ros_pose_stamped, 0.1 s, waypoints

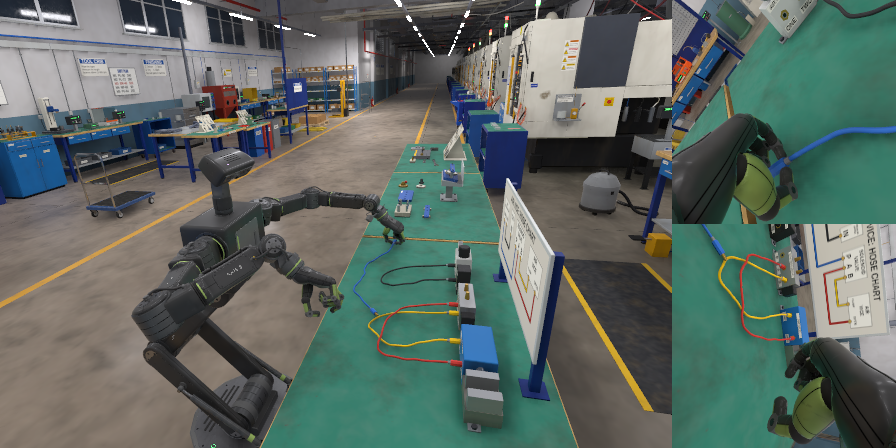R 479 -337 173, 30 -43 -85, 82 58 -1, 14, tips 17 26 107, 17 68 108, 6 44 74, -10 40 66, -22 39 60. L 561 487 11, 1 12 -99, -99 13 0, 3, tips 18 -33 107, 19 -57 107, 7 -46 62, -10 -43 56, -22 -42 50. Base. Camera 737 -1126 743, -25 90 -36, 97 25 -5
right_pose: {position: {x: 0.4793, y: -0.3366, z: 0.1734}, orientation: {x: 0.442, y: 0.855, z: -0.128, w: 0.239}}
right_gripper: {position: 0.0144}
right_thumb: {thumb_x: 0.0171, thumb_y: 0.0263, thumb_z: 0.1067}
right_index: {index_x: 0.0172, index_y: 0.0677, index_z: 0.1075}
right_middle: {middle_x: 0.0064, middle_y: 0.0436, middle_z: 0.0744}
right_ring: {ring_x: -0.0102, ring_y: 0.0402, ring_z: 0.0657}
right_little: {little_x: -0.0217, little_y: 0.0392, little_z: 0.0596}
left_pose: {position: {x: 0.5608, y: 0.4869, z: 0.0109}, orientation: {x: -0.659, y: 0.750, z: 0.041, w: 0.045}}
left_gripper: {position: 0.0033}
left_thumb: {thumb_x: 0.0179, thumb_y: -0.0330, thumb_z: 0.1069}
left_index: {index_x: 0.0190, index_y: -0.0571, index_z: 0.1072}
left_middle: {middle_x: 0.0066, middle_y: -0.0457, middle_z: 0.0625}
left_ring: {ring_x: -0.0102, ring_y: -0.0432, ring_z: 0.0560}
left_little: {little_x: -0.0221, little_y: -0.0419, little_z: 0.0503}
base: {forward: 0.0000, left: 0.0000, turn_left: 0.000}

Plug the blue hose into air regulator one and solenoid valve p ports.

right_pose: {position: {x: 0.4792, y: -0.3373, z: 0.1732}, orientation: {x: 0.442, y: 0.855, z: -0.127, w: 0.239}}
right_gripper: {position: 0.0146}
right_thumb: {thumb_x: 0.0166, thumb_y: 0.0256, thumb_z: 0.1061}
right_index: {index_x: 0.0167, index_y: 0.0677, index_z: 0.1074}
right_middle: {middle_x: 0.0064, middle_y: 0.0433, middle_z: 0.0744}
right_ring: {ring_x: -0.0103, ring_y: 0.0404, ring_z: 0.0658}
right_little: {little_x: -0.0210, little_y: 0.0394, little_z: 0.0588}
left_pose: {position: {x: 0.5600, y: 0.4883, z: 0.0004}, orientation: {x: -0.659, y: 0.749, z: 0.042, w: 0.045}}
left_gripper: {position: 0.0000}
left_thumb: {thumb_x: 0.0198, thumb_y: -0.0428, thumb_z: 0.1022}
left_index: {index_x: 0.0203, index_y: -0.0489, index_z: 0.1030}
left_middle: {middle_x: 0.0066, middle_y: -0.0457, middle_z: 0.0626}
left_ring: {ring_x: -0.0097, ring_y: -0.0430, ring_z: 0.0555}
left_little: {little_x: -0.0217, little_y: -0.0419, little_z: 0.0503}
base: {forward: -0.0001, left: -0.0009, turn_left: 0.001}
